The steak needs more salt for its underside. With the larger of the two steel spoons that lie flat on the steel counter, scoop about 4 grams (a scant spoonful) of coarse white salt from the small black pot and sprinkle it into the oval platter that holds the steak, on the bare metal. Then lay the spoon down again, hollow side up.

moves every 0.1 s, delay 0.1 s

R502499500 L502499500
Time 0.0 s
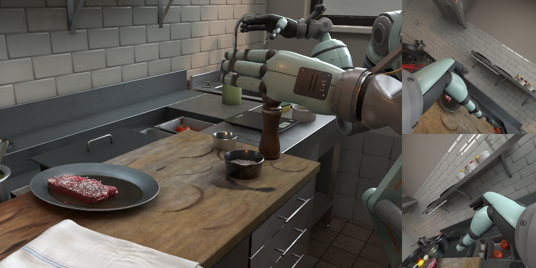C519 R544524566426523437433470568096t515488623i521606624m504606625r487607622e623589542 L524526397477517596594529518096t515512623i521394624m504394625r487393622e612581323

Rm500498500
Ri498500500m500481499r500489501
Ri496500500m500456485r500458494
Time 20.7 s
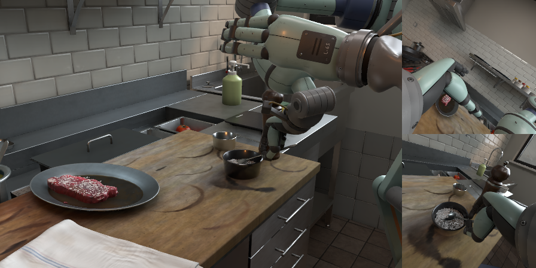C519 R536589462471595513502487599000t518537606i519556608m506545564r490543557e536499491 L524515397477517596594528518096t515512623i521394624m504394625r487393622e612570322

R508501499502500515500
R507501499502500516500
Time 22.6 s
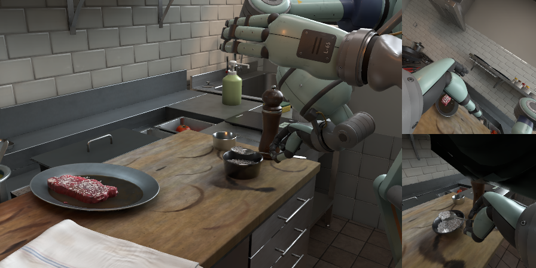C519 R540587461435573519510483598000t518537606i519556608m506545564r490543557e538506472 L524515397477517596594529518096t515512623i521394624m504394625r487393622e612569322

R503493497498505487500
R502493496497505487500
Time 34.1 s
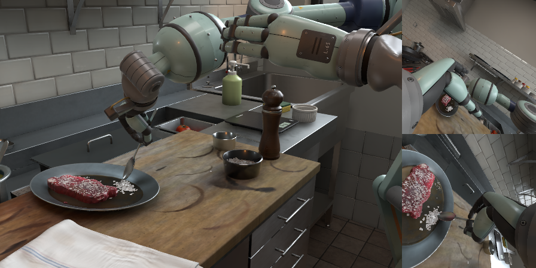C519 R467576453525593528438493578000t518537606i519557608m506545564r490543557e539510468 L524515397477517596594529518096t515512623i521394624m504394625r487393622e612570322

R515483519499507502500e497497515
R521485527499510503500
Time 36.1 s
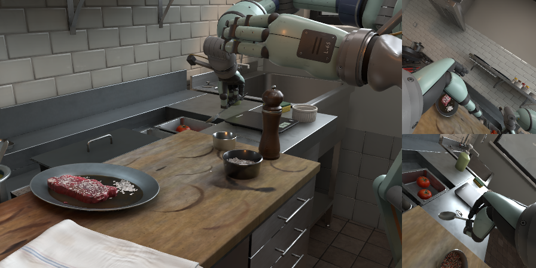C519 R520580530501600502546497589000t519537606i519557608m506545564r490543557e566499556 L524515397477517596594529517096t515512623i521394624m504394625r487393622e612570322

R513529507500504501500
R509523499
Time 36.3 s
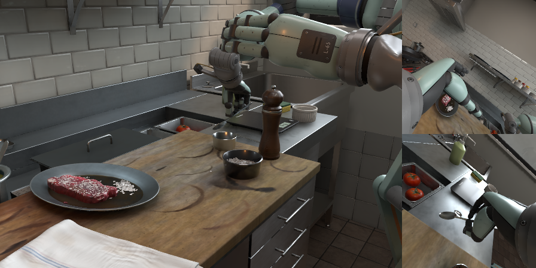C519 R524588535499600502552499585000t519537606i519557608m506545564r490543557e570503559 L524515397477517596594529517096t515512623i521394624m504394625r487393622e612570322

R507518496
R507515496
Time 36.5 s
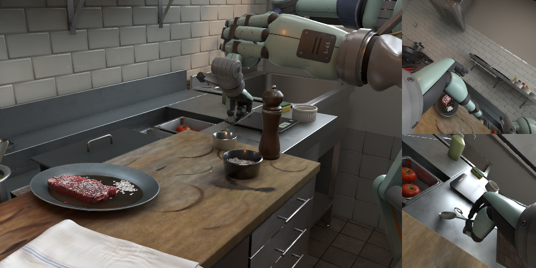C519 R526593534499600502554499584000t519537606i519557608m506545564r490543557e569505559 L524515397477517596594529518096t515512623i521394624m504394625r487393622e612570322

R508514497
R508514497
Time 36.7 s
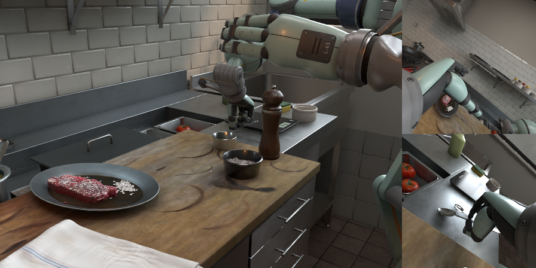C519 R527597533499600502553499585000t520538605i519556608m506545564r490543557e568507558 L524515397477517596594529518096t515512623i521394624m504394625r487393622e612570322

R507513497t498502500
R505511498i500499500
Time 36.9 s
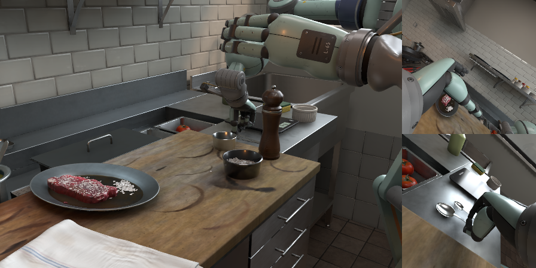C519 R529600533499600502553499585000t520540604i519554606m506545564r490543557e567508558 L524515397477517596594529518096t515512623i521394624m504394625r487393622e612570322

R504508499t498499502i499500502m500499510r500497509
Rt499502502i500497502
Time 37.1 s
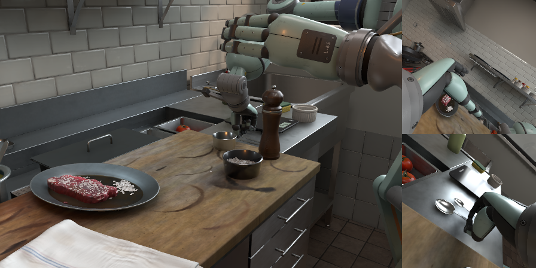C519 R530603532499600502553499585000t518540605i519554606m506545564r490543557e567509557 L524515397477517596594529518096t515512623i521394624m504394625r487393622e612570322

hold
R502499500t500499500i500500499m500500502r500500502
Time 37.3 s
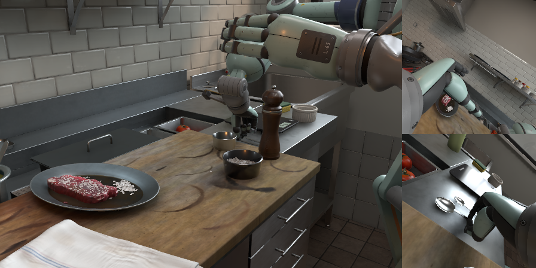C519 R530604532499600502553499585000t518540606i519554608m506543571r490540564e566510557 L524515397477517596594529518096t515512623i521394624m504394625r487393622e612570322

R502494500i500502499m500500501
R501486500t500495500i499505499
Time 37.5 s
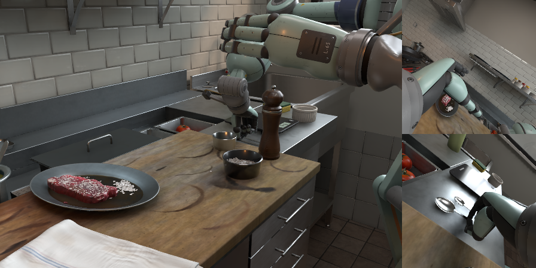C519 R530604532499600502553499585000t517540606i519553608m506543574r490540566e567509557 L524515397477517596594529518096t515512623i521394624m504394625r487393622e612570322

R501473502501500503500t500493500i499508500
R501460505503500507500t500495501i499505501
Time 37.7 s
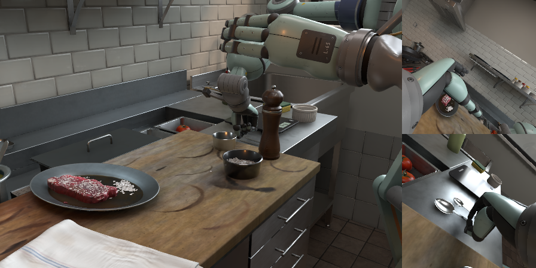C519 R530600532498600502553499585000t517538606i519556607m506543574r490540566e569507559 L524515397477517596594529518096t515512623i521394624m504394625r487393622e612570322

R501455508505500511500t500498500i500502500
R500457510507500513500t500497500i499503500
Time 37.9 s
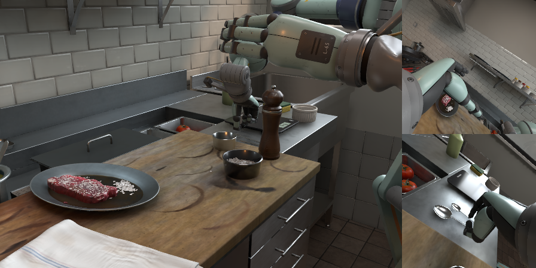C519 R529593533493600504553500585002t517534606i518560608m506543574r490540566e571506561 L524515397477517596594529518096t515512623i521394624m504394625r487393622e612570322

R500463510507500513500t500494500i499506500
R500469509506500512500t500492499i499510500
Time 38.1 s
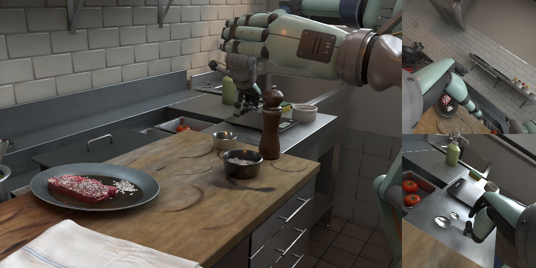C519 R529584535484598509553502585003t517534607i518560608m506543574r490540566e576504564 L524515397477517596594529517096t515512623i521394624m504394625r487393622e612570322

R500476507505500510500t499489500i499511500
R500483505504500507500t499491501i499509500
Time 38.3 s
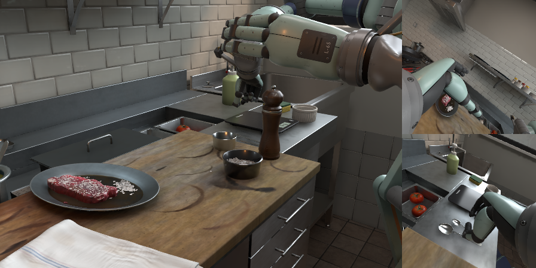C519 R528577537474596513553503585010t517529606i517565608m506543574r490540566e580503566 L524515397477517596594529517096t515512623i521394624m504394625r487393622e612570322

R501490504502500504500t499493501e492493495
R501495502e490494494
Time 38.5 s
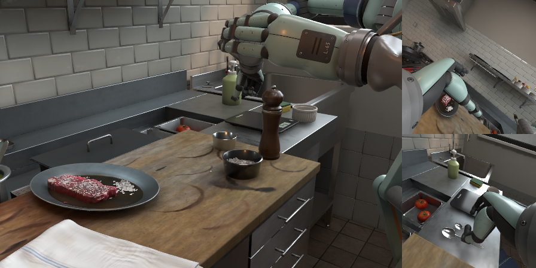C519 R528573538469594516553503585020t517522606i517572608m506543574r490540566e582503567 L524515397477517596594529518096t515512623i521394624m504394625r487393622e612570322

hold
hold
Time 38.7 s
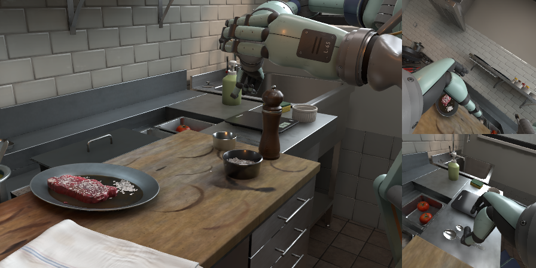C519 R527571539468593516553504585024t516519607i516574608m506543574r490540566e583502567 L524515397477517596594529518096t515512623i521394624m504394625r487393622e612570322

hold
hold
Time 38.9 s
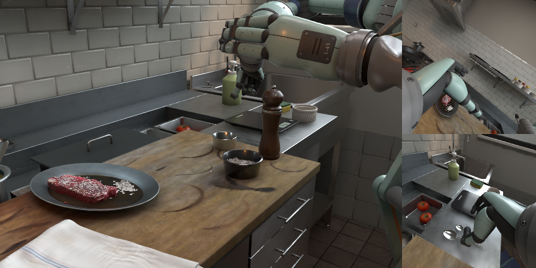C519 R527572539468593516553504585025t516519607i516574608m506543574r490540566e583502567 L524515397477517596594529518096t515512623i521394624m504394625r487393622e612570322

hold
hold
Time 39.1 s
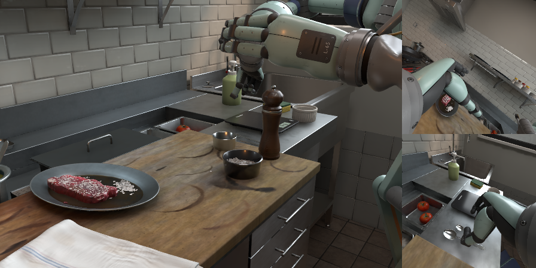C519 R527572539468593516553504585025t516519607i516574608m506543574r490540566e583502567 L524515397477517596594529518096t515512623i521394624m504394625r487393622e612570322

hold
hold
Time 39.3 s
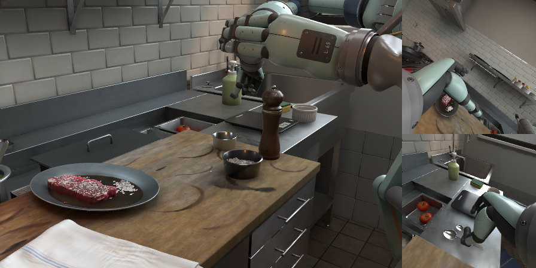C519 R528572539468593516553504585025t516519607i516574608m506543574r490540566e583502567 L524515397477517596594529518096t515512623i521394624m504394625r487393622e612570322

hold
hold
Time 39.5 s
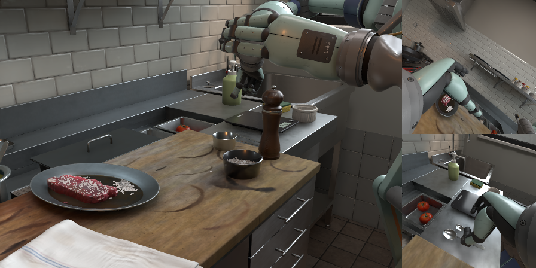C519 R527572539468593516553504585025t516519607i516574608m506543574r490540566e583502567 L524515397477517596594529518096t515512623i521394624m504394625r487393622e612570322

hold
hold
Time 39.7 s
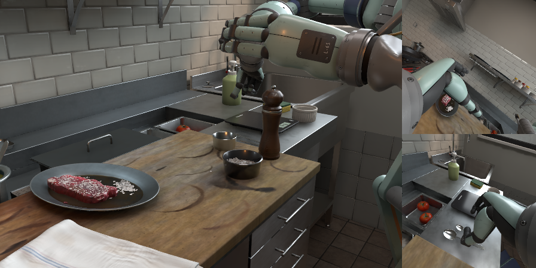C519 R527572539468593516553504585025t516519607i516574608m506543574r490540566e583502567 L524515397477517596594529518096t515512623i521394624m504394625r487393622e612570322

done
